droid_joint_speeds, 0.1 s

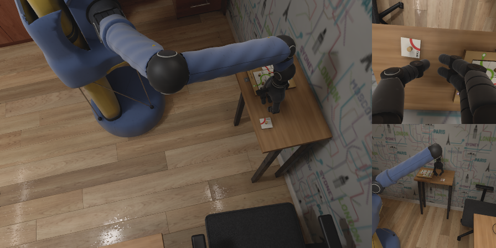R joints -5 120 -11 99 -68 26 28, 552 -786 847, 0 1 -100, 25 97 1, 16, tips 0 -20 177, 15 19 178, -15 19 178. Torso joints 456. Base. Camera 5 -1180 1994, 14 38 -91, 89 -45 -5

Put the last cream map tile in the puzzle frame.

[0.14, -0.02, -0.24, -0.19, -0.01, 0.05, -0.28, 0.89, 0.000, 0.000, 0.000, 0.000, 0.000, 0.000, 0.000, 0.000, 0.000, 0.000, 0.000, 0.000, 0.00]
